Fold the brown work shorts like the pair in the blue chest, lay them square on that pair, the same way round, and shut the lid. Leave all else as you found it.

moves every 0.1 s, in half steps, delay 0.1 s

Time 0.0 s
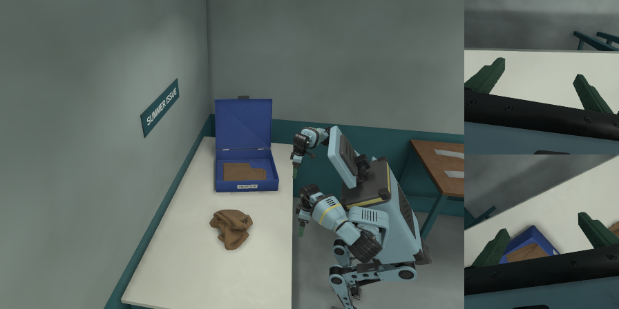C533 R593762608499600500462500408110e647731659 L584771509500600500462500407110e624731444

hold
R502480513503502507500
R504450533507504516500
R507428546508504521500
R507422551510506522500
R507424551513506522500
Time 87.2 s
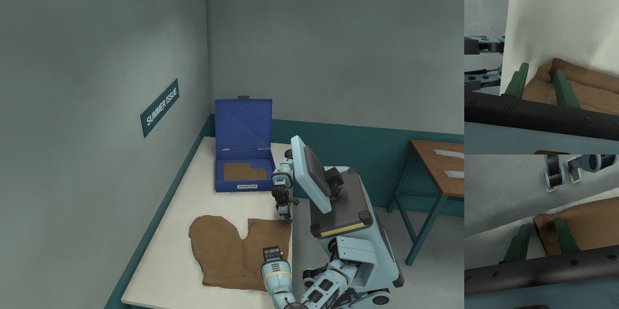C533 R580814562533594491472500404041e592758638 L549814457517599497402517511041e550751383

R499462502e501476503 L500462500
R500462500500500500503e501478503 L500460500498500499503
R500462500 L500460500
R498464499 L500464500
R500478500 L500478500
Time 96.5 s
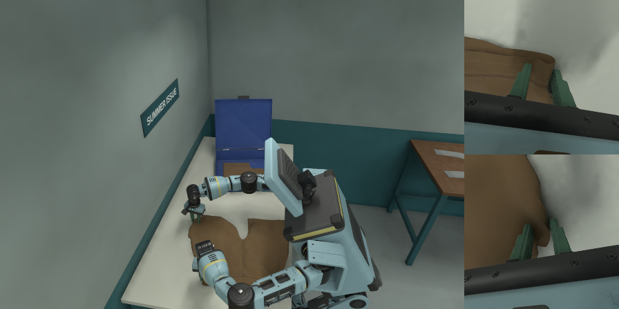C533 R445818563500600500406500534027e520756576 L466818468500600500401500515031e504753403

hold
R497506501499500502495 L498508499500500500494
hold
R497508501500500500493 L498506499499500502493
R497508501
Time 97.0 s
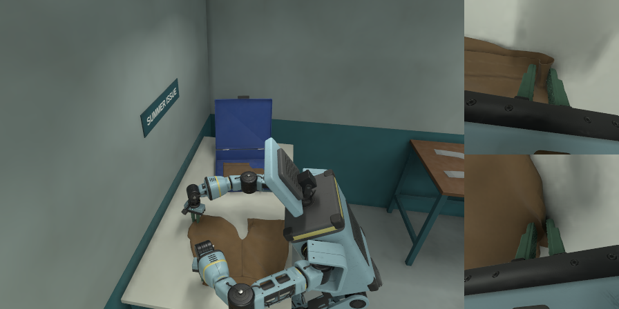C533 R445818563500600499406500534017e520756576 L466818468500600501401500515019e504753402

R497508501502500501497 L498508499500500500495
hold
hold
L498506499
R500506500
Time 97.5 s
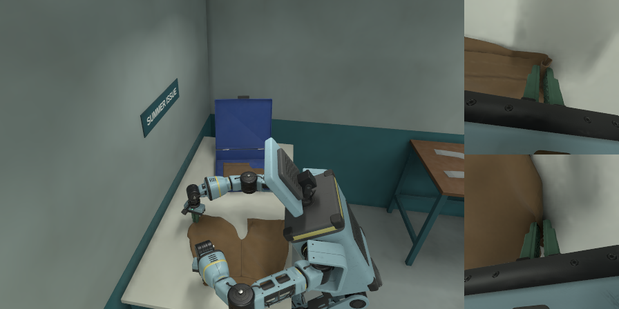C533 R445818563500600500406500535008e520756576 L466818468500600501401500515008e504753402

L498508499
R497508501
hold
L498506499
hold
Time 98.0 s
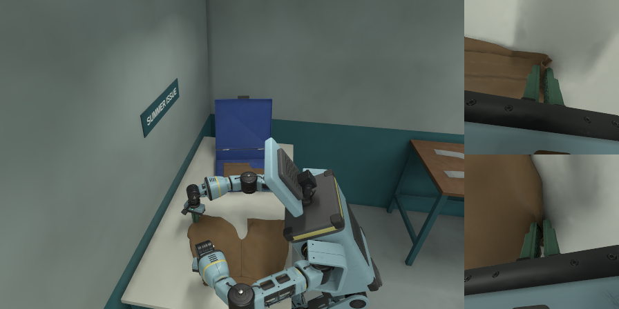C533 R445818563500600500406500535008e520756576 L466818468500600501401500515008e504753402

L498508499
hold
hold
hold
hold
hold
hold
L498506499
hold
L498508499
hold
hold
hold
hold
hold
hold
L498506499
hold
L498508499
hold
hold
hold
hold
hold
hold
hold
hold
L498506499
hold
L498508499
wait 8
L498506499
hold
L498508499
hold
hold
hold
hold
hold
R500498500 L498502499
R500490500 L498496499
R500484500500500500495 L500490500497500501500
R502478501 L501486498
R503468502498498499500 L503480499
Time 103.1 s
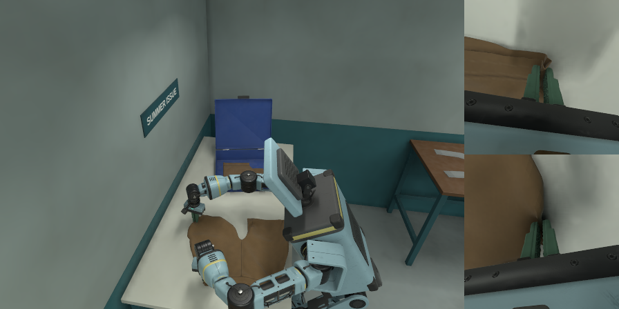C533 R445816563500600500406500535007e520755577 L466817468500600500401500515008e504753402

R504460500498496499500 L503476499
R505456499500496500500 L503474499
R505456499500496500500 L503474499
R509456501500496500500 L505474499
R513458498 L507476500
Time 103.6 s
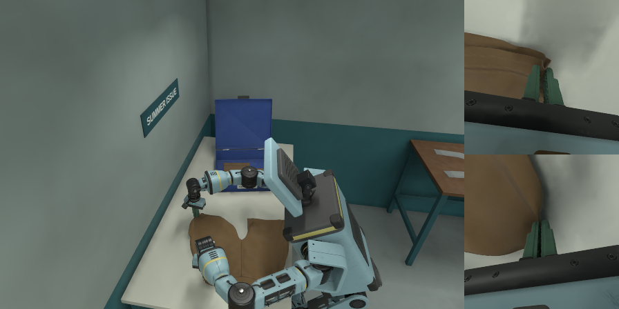C533 R446806563500600500405500532003e521750580 L467811468500600499401500515008e505750402

R513458498500498500500 L507476500
R514458499 L508474498500500500495
R513458498500496500500 L508476498
R514460499 L508476498
R517460499 L510476499
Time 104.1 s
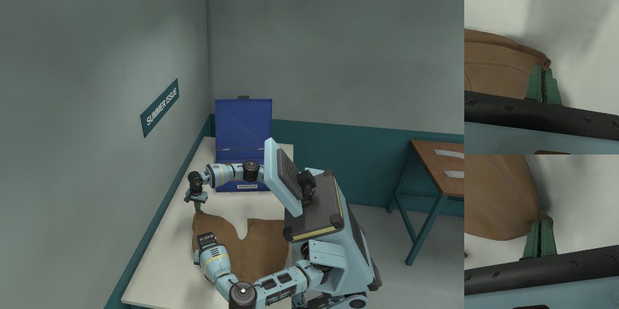C533 R449794563500600500404500529003e523744586 L469805468500600499401500515004e505747400

R520462498500498500500 L513476498
R522462499 L513478498
R522462499500496500500 L513478498
R522462499 L513478498
R523462497499498497500 L513478498
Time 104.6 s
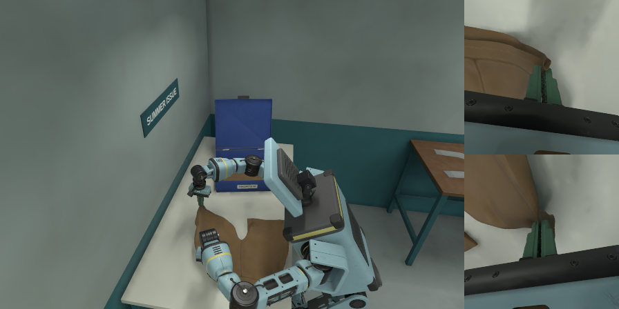C533 R455784562500600500404500527003e526738592 L472799467500600500401500515004e506745399

R525464497499498497500 L514478499
R527466498500496500500 L515480498
R529466499 L518482497
R530468497500498500500 L518480497
R530466497500498500500 L517480499
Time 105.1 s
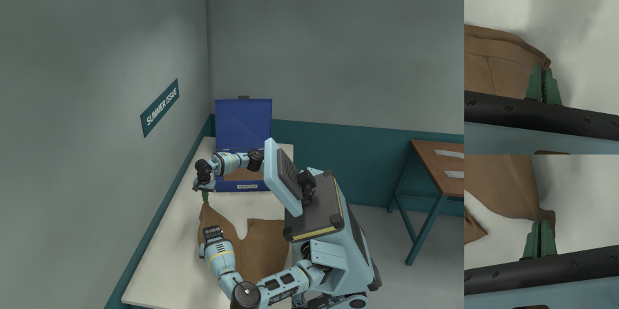C533 R462775562500600500403500525003e529733597 L476793467500600499401500515004e507742397

R530468497500496500500 L515482498
R532470498 L518482497e508484491
R534472497 L521484496
R534474497498498499500 L521484496
R534474497498496499500 L520484498
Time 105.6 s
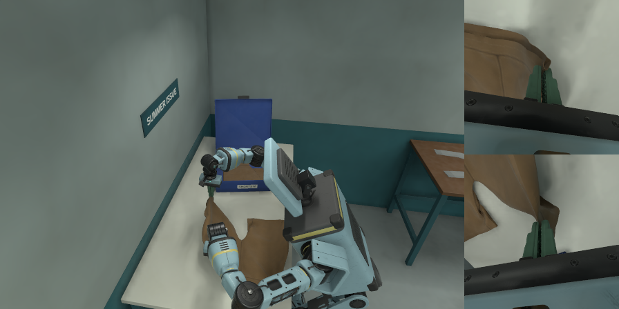C533 R470766561500600500403500523003e533729602 L481788466500600499401500515004e509739395

R534474497501496498500 L520484498
R537474497 L523486497
R537476497500498500500e520478517 L523488497
R539478498e524474519 L523488497
R540482496500496500500e525472517 L524488496
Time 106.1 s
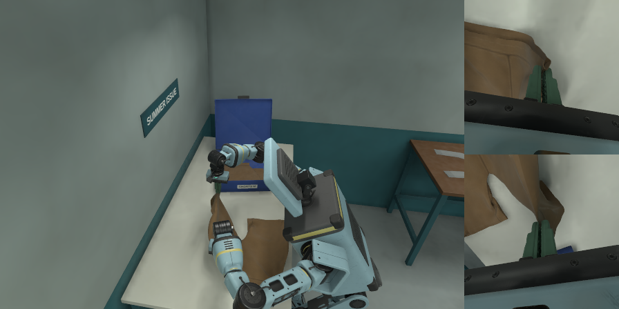C533 R480760560500600500402500520003e538725607 L487784466500600499401500515004e510737393

R540482496e523478516 L524488496
R540482496e520488517 L523490497
R539484498498498499500e517492515 L521490496
R524488498 L513494498
hold
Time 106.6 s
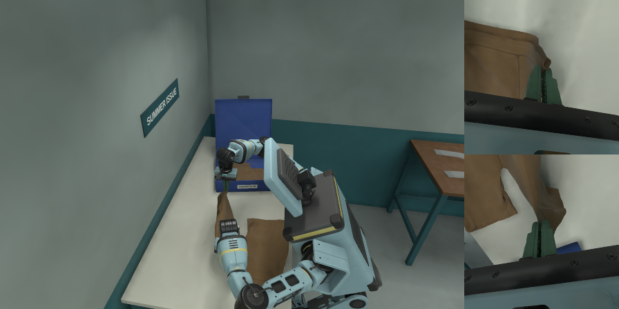C533 R490755559500600500402500518003e544721612 L493781465500600499401500515004e512736391

L500500500
hold
hold
hold
hold
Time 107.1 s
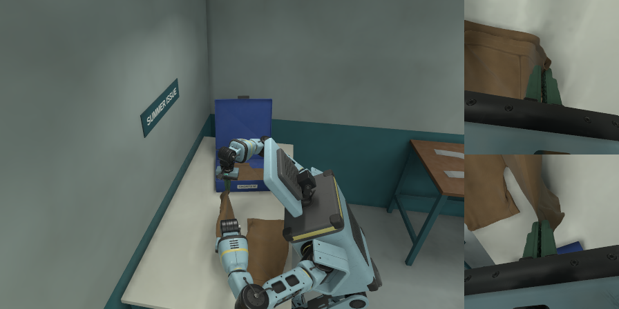C533 R491754559500600499402500518003e544720612 L494781465500600499401500515004e512736391

hold
hold
hold
hold
hold
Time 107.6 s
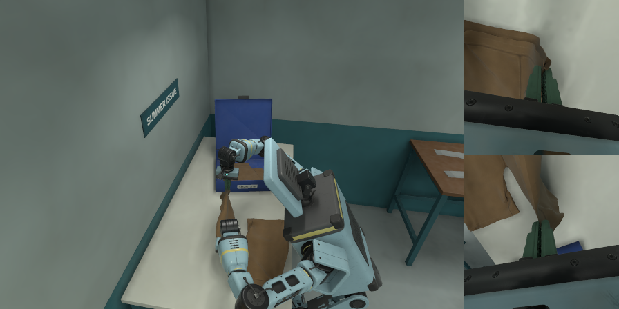C533 R491754559500600499402500518003e544720612 L494781465500600499401500515004e512736391

hold
hold
hold
hold
hold
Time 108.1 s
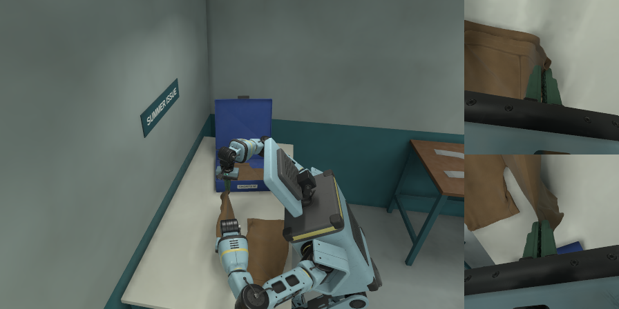C533 R491754559500600499402500518003e544720612 L494781465500600499401500515004e512736391

hold
hold
hold
hold
B495499500
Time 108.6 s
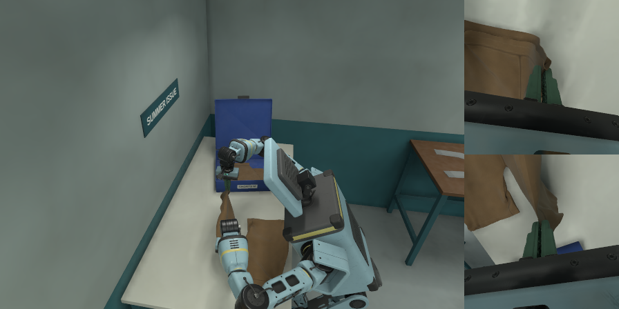C533 R491754559500600499402500518003e544720612 L494781465500600499401500515004e512736391

B484498500
B469497500
B455495499
B445494499
B442493499
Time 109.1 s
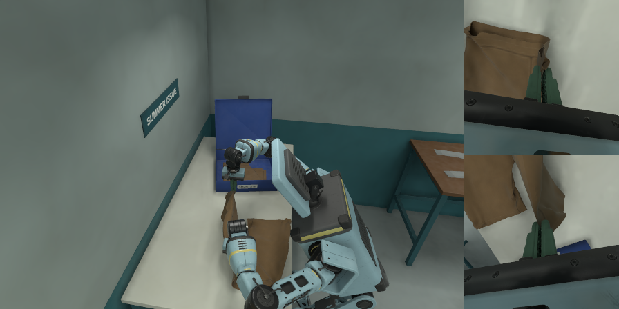C533 R502755559501600499402501518003e556720611 L505782464500600499401500515004e524736390

B445494499
B453495499
B465496500
B480497500
hold
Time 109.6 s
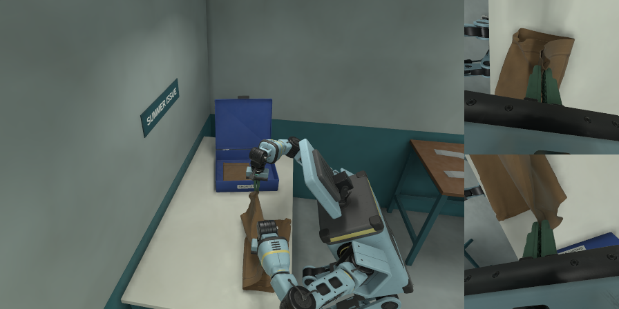C533 R531754557500600500402500518003e583720610 L533781462499600499401500515004e550736389

hold
hold
hold
hold
hold
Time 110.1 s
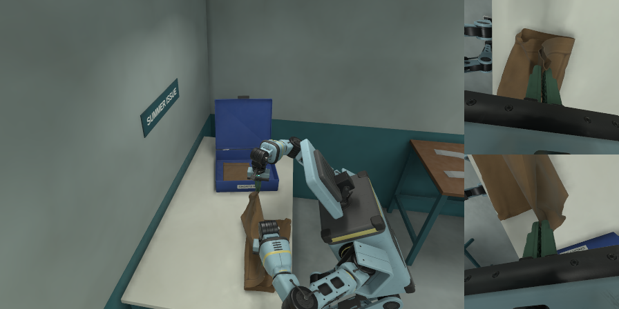C533 R531754557500600499402500518003e585720610 L533781463500600499401500515004e552736389

hold
hold
R515508498 L504504498
R531518495499498497500 L507508497499500497500
R538522495 L508512498
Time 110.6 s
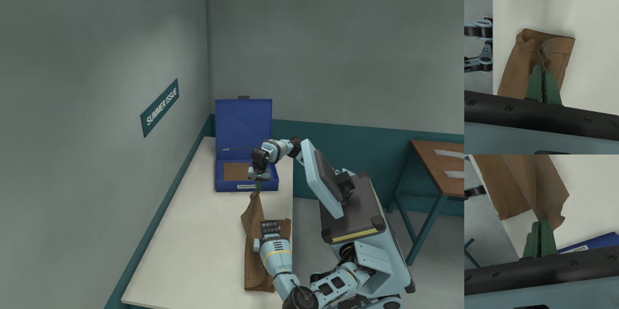C533 R533755557500600500402500518003e585721610 L534782462500600499401500515004e552736389

R537522497499498497500 L507512497500500496500
R535522496500498496500 L508512495
R536520494500498496500 L508510495499502497500
R536520494499498497500 L509510496499502497500
R535520496499498497500 L509510496
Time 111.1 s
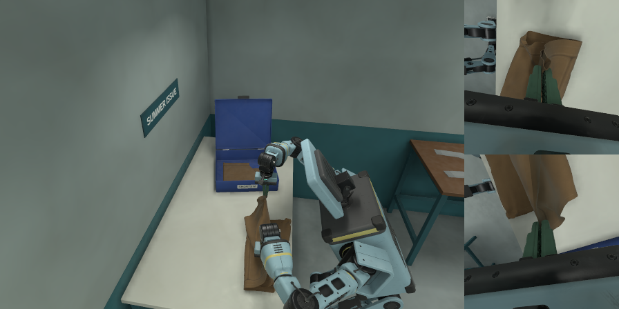C533 R542761556503600500401503516003e588723615 L536785462503600499401503516004e552738388

R537522497499496497500 L507512497499500497500
R535522496499498497500 L507512497500500496500
R533526496499498495500e512504512 L508514498
R531528495e508506510 L508514498499500497500
R528530496499500495500e507512511 L508514498499500497500
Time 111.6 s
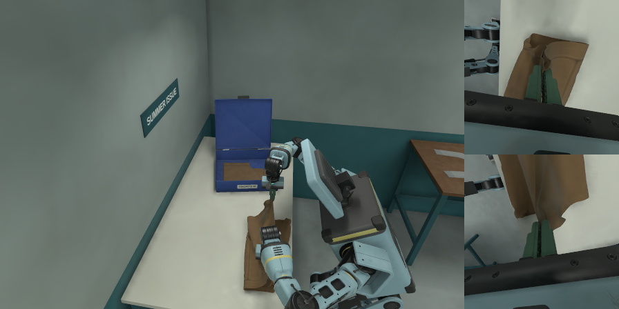C533 R552767555506600499401506514003e591726619 L538788461506600499401506516004e553740387

R528530496499500495500 L508514498
R528530496499498495500 L508516498499500497500
R528530496499498495500 L508516498
R530532497 L510516499499500497500
R530530497499500495500 L508514498
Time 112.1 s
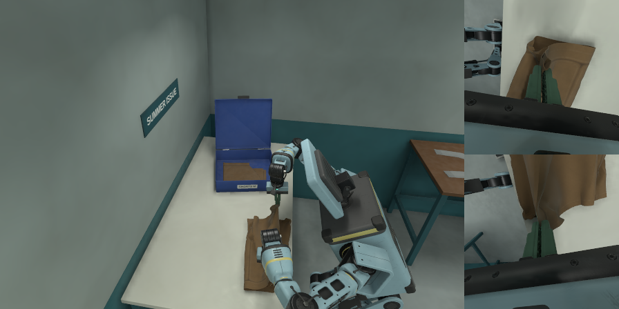C533 R559775554510599498401510513003e593729621 L540792460508600499402508516004e553741386

R528528496 L508514498499500497500
R528530496499498495500 L508516498
R528530496499498495500 L508516498499500497500
R527530498 L507516500
R523532497499500495500 L507516500500500496500
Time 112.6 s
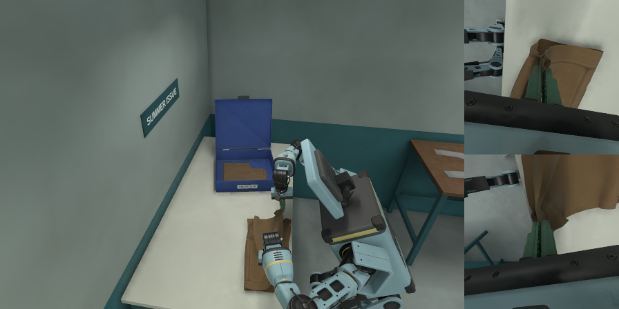C533 R567784553514599497402515512003e594734623 L542796460510600498402510516004e553744386

R518534497499500495500 L505516499
R515534498499498495500e499512502 L504516498500500496500
R515534498499498495500e501508503 L505516499499500495500
R515534498499500495500e499514502 L504516500
R515534498499500495500 L504516500499500497500
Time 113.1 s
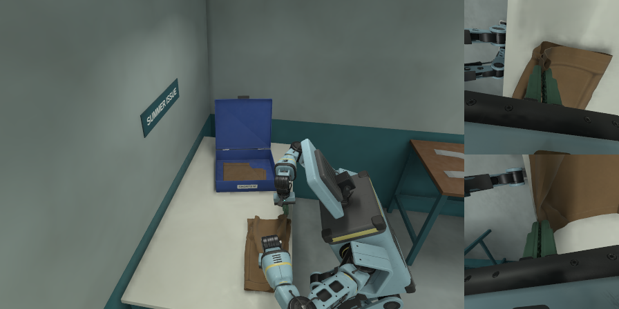C533 R572793552519598496403519511003e594737624 L544801460513599498402513516004e553746386

R515534498499498495500 L504514500499500497500
R515534498499498495500 L504516498500500496500
R515534498499500495500 L504516498500500496500
R514532497499500495500 L503516499498500496500
R508520498
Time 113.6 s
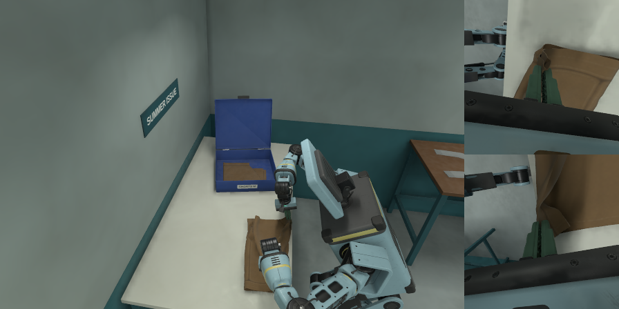C533 R576802552524597496404524511003e593743625 L545805459516599498403516516004e552748386

hold
L501500498
hold
hold
L500500500501500498500
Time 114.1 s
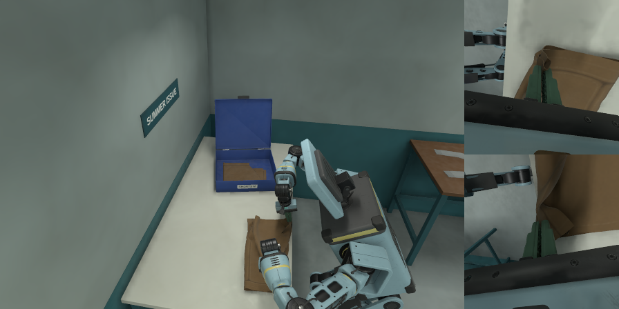C533 R577805551525597495404526510003e593744625 L545806459517598497403517515004e552749386

R500498500 L499498502
R489482503501500503500 L495490501502500501500
R475464503501500505500 L487482502501500505500
R467452504502502508500 L483476501501500505500e500480504
R467450504502502508500 L482474503501500505500
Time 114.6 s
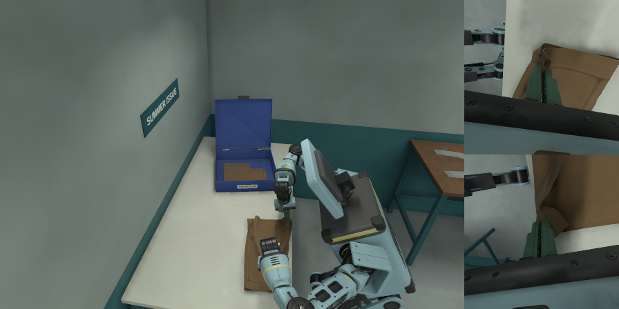C533 R574799552523597496403523511003e593742625 L544803460515599498402515516004e552748386

R467450504502502508500 L483474501501500505500
R466450505502502508500e500468493 L483476501
R465450504503500511500 L483476501500500504500
R466450503503500511500 L482474503501500505500
R467452504502502508500 L482474503501500505500
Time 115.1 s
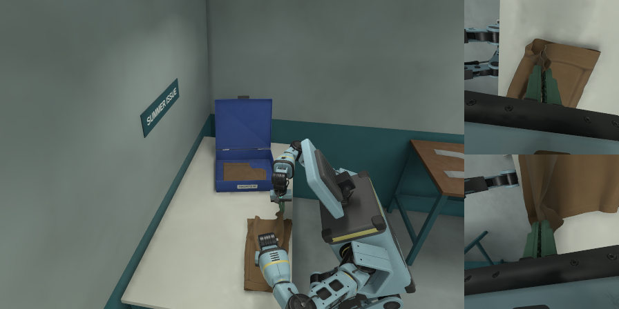C533 R565786553514599498402514512003e593735623 L539797460511599498402511516004e552744387

R466450505502502508500 L483474501501500505500
R466450505502502508500 L483476501501500505500
R466450503501502510500 L483476501501500505500
R460458504502502508500 L477478503501500505500
R453468504502500508500e492480486 L472482504501500505500
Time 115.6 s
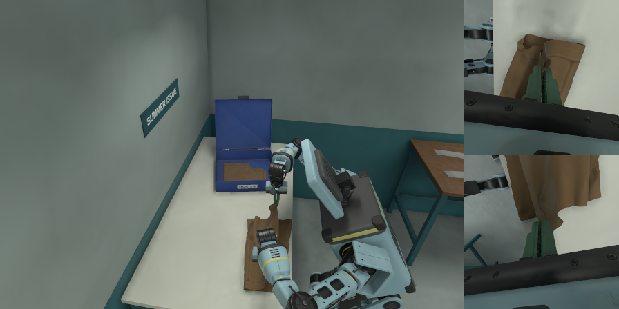C533 R556773554506600499401506514003e592729621 L534790461506600500401506516004e552741387

R449476504502500508500 L467486504500500504500
R447476503500502507500 L467488504500500504500
R447476503501502505500 L467486504501500505500
R448476501501502505500 L467486504501500505500
R448476501502502508500 L468486502501500505500
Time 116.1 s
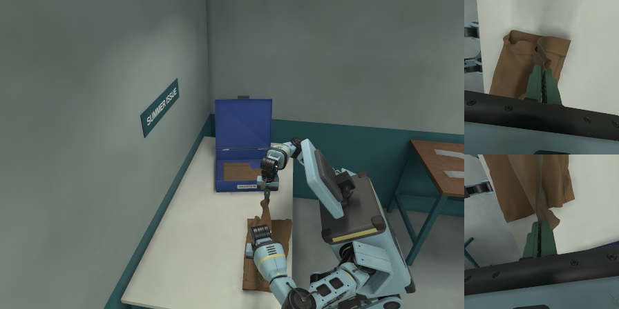C533 R542766555500600500401500516003e588725616 L526786462502600500401501516004e551740389

R447474503502502508500 L467486504501500505500
R447474503500502507500 L467486504501500505500
R447476503500502507500e485484475 L467486504501500505500
R447476503502500508500 L467486504501500505500
R450476502502500508500 L470486503501500505500
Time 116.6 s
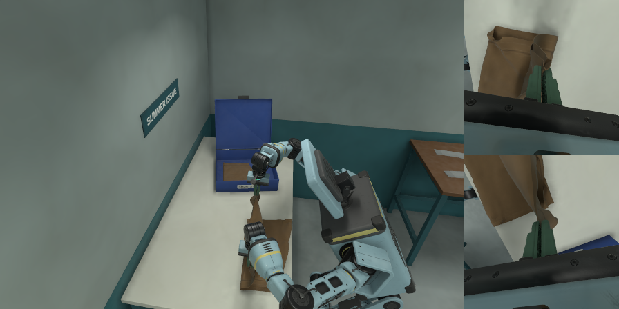C533 R528759555494600501402494517003e584722610 L517783463497600502401497516004e550738392

R467482501 L480492502500500504500
R486492501 Le500490504
hold
L500498500
hold
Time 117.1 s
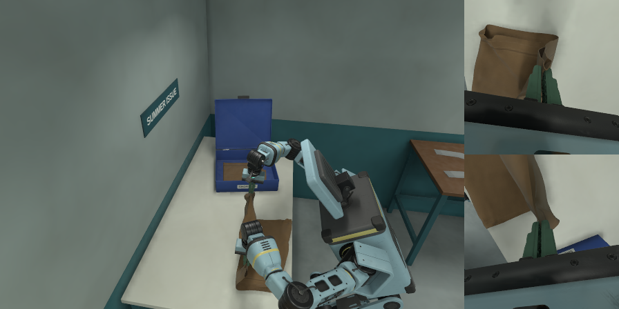C533 R522756556491600502402491517003e581721606 L513781463495600501401495516004e549737394

B504500500
B514501500
R497502501 B529502501
B544503502
B554503502
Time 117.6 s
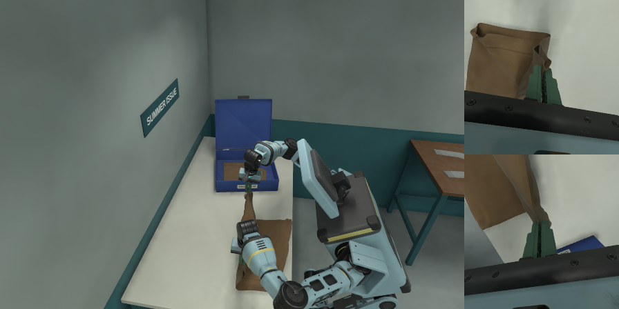C533 R515755556491600502402491517003e576721606 L506780464494600502401494516004e543737394

B557503502
B553503502
B545503501
B532502501
B516501501
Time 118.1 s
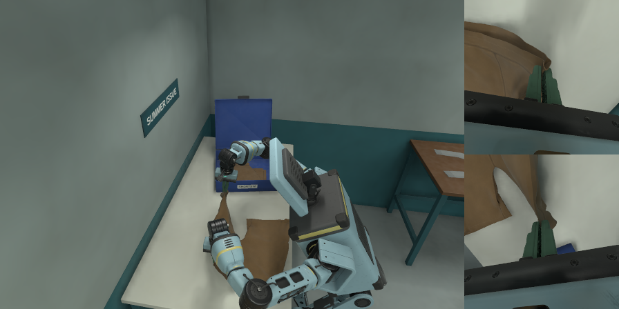C533 R486756559492600502402492517003e547721609 L478781466495600501401495515004e516737397

hold
hold
hold
hold
hold
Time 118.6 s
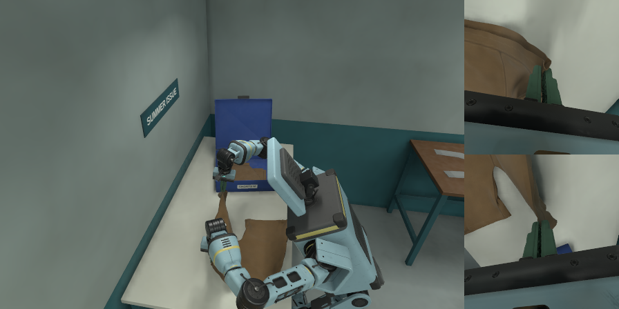C533 R485756559491600502402491516003e543721609 L477781466495600502401495515004e513737397

hold
hold
hold
R483516501501500503500 L493510500
R467530504500502504500 L486520503
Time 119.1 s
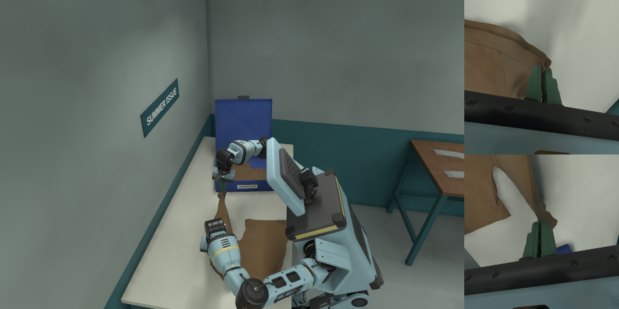C533 R484756559491600502402491516003e543721610 L476781466495600502401495515004e513737397

R459538506501502505500 L484526504
R461536507500502507500 L484526504
R462536505500502507500 L485524502
R462536505501502505500 L485524502
R460538504501502505500 L484524504499502502500
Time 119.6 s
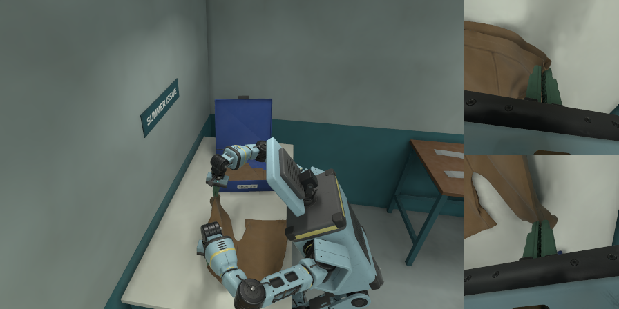C533 R473766560486599502403486518003e539726608 L472788467495600501401495515004e511740399

R460536504500502507500 L484526504
R461536507500502507500 L485524502
R461536507500504507500 L485524502
R462536505 L485524505
R463536503501502505500 L485524505
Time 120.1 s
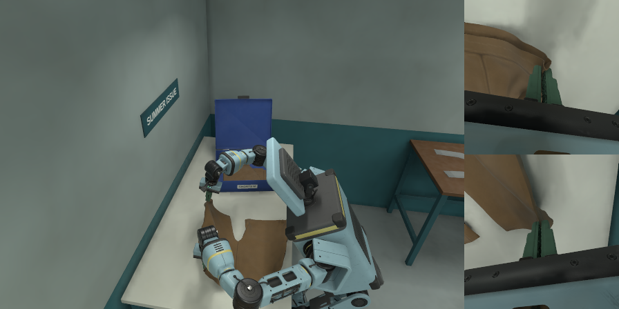C533 R463776561482598503404481520003e536731605 L468795468495600501401495516004e509743401

R468534502500502507500 L485520502
R474532501 L488518500
R477532500500502504500 L488516500
R477532500501502505500 L488516500
R477534500501500505500 L488516500
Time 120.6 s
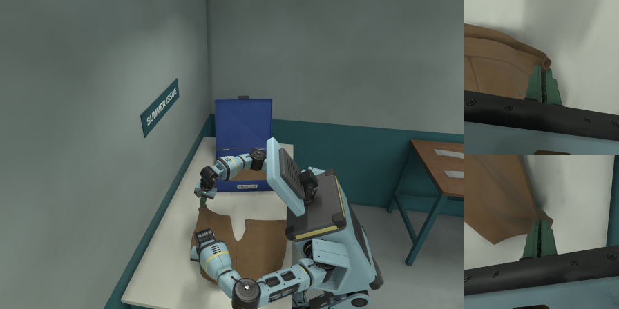C533 R455785562477597504405477522003e532736602 L464800468495600501401495516004e508745403

R477534500500500504500 L488516500
R478532498500502504500 L489516503
R477532500501502505500 L489516503500498500500
R477532500 L488514500
R478532501500502504500 L488514500
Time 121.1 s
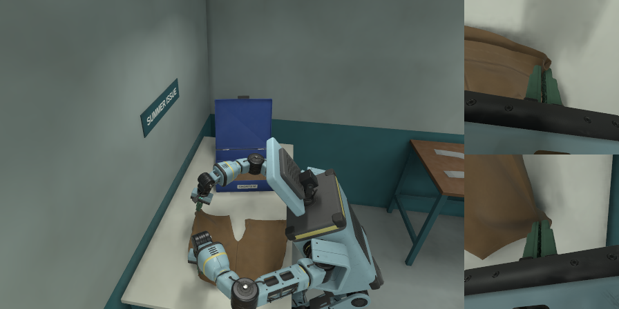C533 R449794562474596505406473522003e530741599 L461804469495600501401495515004e507748404

R478532501500502504500 L488516500
R478532498501502505500 L487516502
R476534497 L487516502
R477530500500500504500 L487514502
R477522500500500504500 L486510501
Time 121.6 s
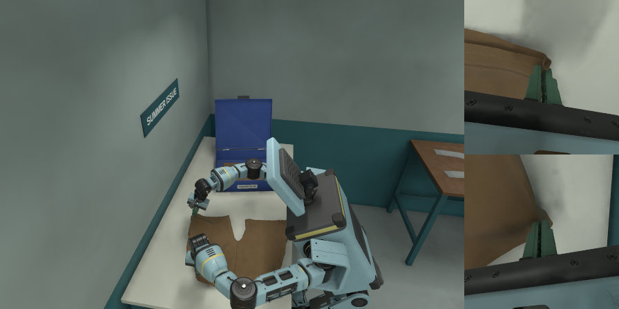C533 R443803561471595506407470524003e528746594 L458808469495600501401495515004e506750406

R477510503501500505500 L483504501
R476502502 L481502500
R476502502501500503500 L480500502
R476504502501500503500 L480500502
R477504503500500504500 L480502502
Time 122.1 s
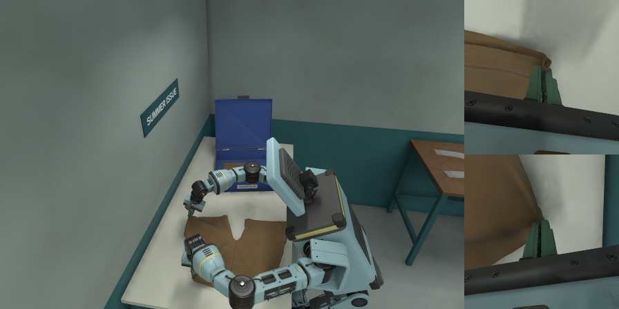C533 R436805562468594506408467523003e525749589 L453809469495600501401495515004e505751409

R475504503501502505500 L482502503
R473502502 L482502503
R476502502501500503500 L480502502
R476502502500500504500 L478502501
R476504502501500505500 L480500502
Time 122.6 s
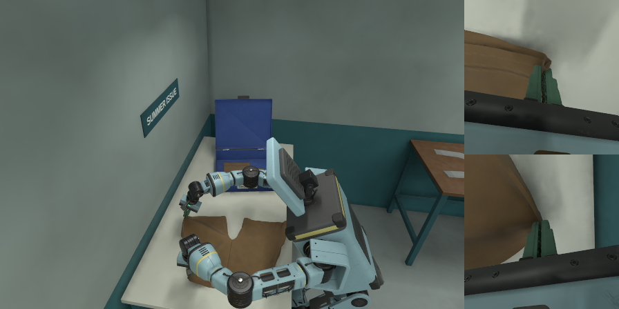C533 R430806562465593506410464524003e523751582 L448810470495600501401495515004e504751413

R477504503 L483500501
R486502501 L490500501
L496500500
hold
hold
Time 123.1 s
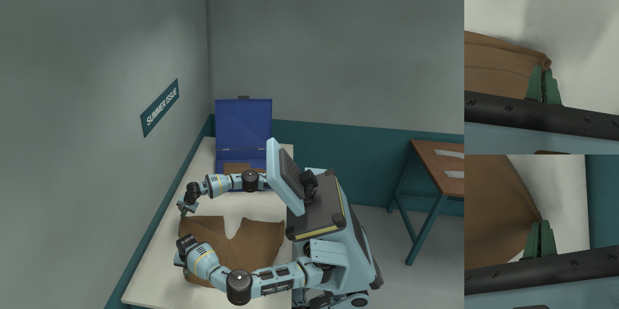C533 R426807563463593507410463523003e522753574 L445810470495600501401495515004e503752416

hold
hold
R510484499501500503500 L502496501501498503500
R521468496501498503500 L504492500501498505500
R529458499501498503500 L504490500500500507500
R530462497501498503500 L504490500501500505500e506484487
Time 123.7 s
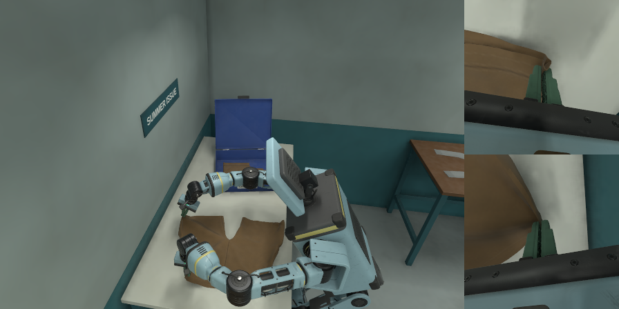C533 R428803562462592507411461523003e523750581 L445809470493600501401493514004e503751415

R527462498 L504490498501500505500e502486489
R525462497501500503500e516466535 L505490499501500505500
R527462498501500503500 L505492499501500505500
R525456497501498505500 L504488500501500505500
R527464498 L505492499500500504500
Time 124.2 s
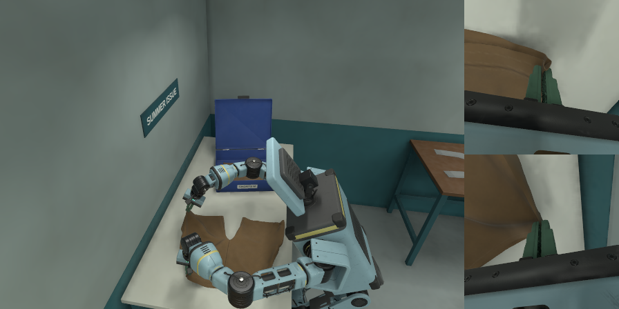C533 R435792562459591508412458522003e527741592 L446806470488599502402487514004e504748411

R527462498501498503500 L504490500501500505500
R526460495501498503500 L504490500501500505500
R528460496502498504500 L504490500500500507500
R527460498 L504490500500500507500
R525462497501500503500 L504490498501500505500
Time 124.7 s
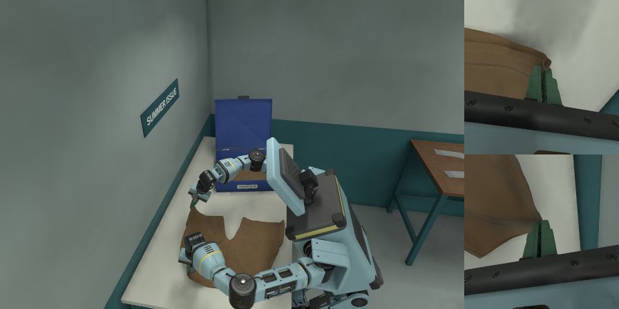C533 R443782561456589508413455519003e532735599 L448804470483598503402483514004e506747409

R525462497501500503500 L504490498501500505500
R525460497502498504500 L504490500501500505500
R527460498502498504500 L504490500501500505500
R527460498500498504500 L505490499501500505500
R525462497500498504500 L505490499501500505500
